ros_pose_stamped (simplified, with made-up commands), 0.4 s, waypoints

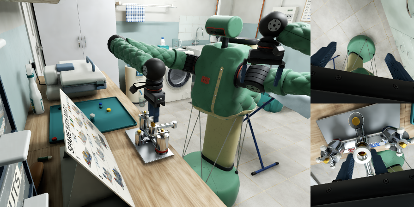R 720 80 988, 0 0 -100, -29 -96 0, 38. L 416 361 1157, -1 0 -100, 50 -86 0, 110. Base. Camera 1227 622 1384, -63 -66 -41, -73 68 2
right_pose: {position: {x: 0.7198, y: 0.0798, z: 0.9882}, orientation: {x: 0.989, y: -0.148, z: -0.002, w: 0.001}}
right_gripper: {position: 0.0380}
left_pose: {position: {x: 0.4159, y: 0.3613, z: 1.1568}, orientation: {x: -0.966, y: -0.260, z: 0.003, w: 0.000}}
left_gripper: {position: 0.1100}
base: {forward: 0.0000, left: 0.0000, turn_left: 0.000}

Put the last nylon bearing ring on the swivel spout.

right_pose: {position: {x: 0.7215, y: 0.0790, z: 0.9821}, orientation: {x: 0.989, y: -0.149, z: -0.003, w: 0.001}}
right_gripper: {position: 0.0000}
left_pose: {position: {x: 0.4160, y: 0.3612, z: 1.1568}, orientation: {x: -0.967, y: -0.254, z: 0.002, w: 0.001}}
base: {forward: 0.0003, left: 0.0007, turn_left: 0.000}
